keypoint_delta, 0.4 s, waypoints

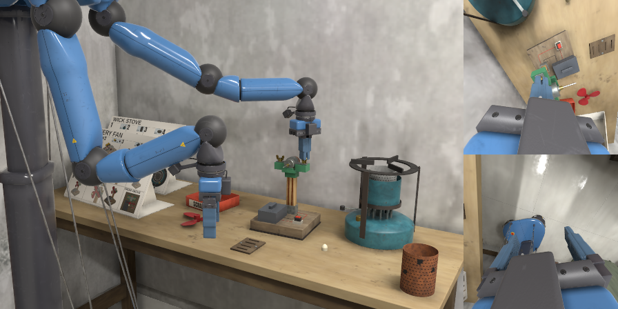R -46 456 1174, 0 100 0, -4 0 -100, 94. L 245 421 1716, 1 100 -1, -90 1 -43, 2. Base. Camera 666, 0 24 97, 100 0 0

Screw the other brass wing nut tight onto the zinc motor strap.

R500500500 L500502500505501518496501482 B500500500
